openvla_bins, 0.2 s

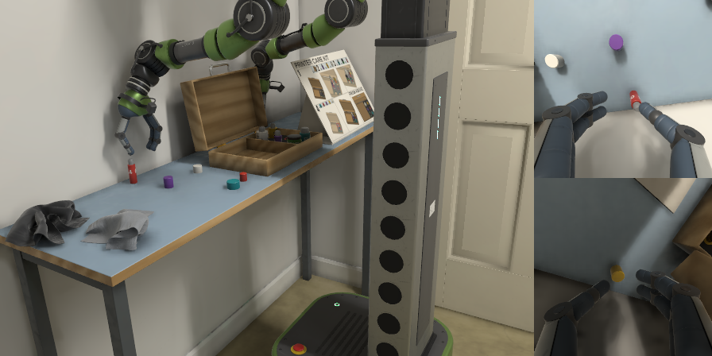R -31 -219 1798, -9 99 13, 2 14 -99, 35, tips 0 -27 145, 12 26 146, -12 26 147. L -338 -83 1324, 5 94 33, -73 26 -63, 43, tips 0 31 145, 12 -30 147, -12 -30 147. Base. Camera 443, -4 -94 -33

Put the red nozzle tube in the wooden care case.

128 128 128 128 128 128 71 128 128 128 128 128 128 128 128 128 118 137 129 128 128 128 88 128 128 128 128 128 128 128 128 128 128 128 128
